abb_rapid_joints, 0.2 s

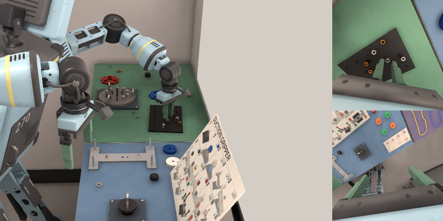R joints -1 136 35 96 132 -91 29, 436 -345 390, 0 0 -100, 0 -100 0, 110. L joints -51 120 46 87 102 -64 -10, 497 460 52, 0 0 -100, -51 -86 0, 21. Torso joints 460. Base. Camera 833 -1208 1047, -18 85 -50, 97 23 4
T_ROB_R: MoveAbsJ [-1.0,135.5,35.0,96.0,132.3,-90.9,28.7], vmax, fine, tool0;
T_ROB_R: g_MoveTo 110.0;
T_ROB_L: MoveAbsJ [-51.0,119.9,46.1,87.1,101.8,-64.0,-10.4], vmax, fine, tool0;
T_ROB_L: g_MoveTo 21.3;
Set_torso [460.5];
Set_base [0.0,0.0,0.0];

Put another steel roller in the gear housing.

T_ROB_L: MoveAbsJ [-52.4,120.4,45.8,86.5,101.7,-62.5,-10.4], vmax, fine, tool0;
Set_base [-0.1,0.2,0.0];
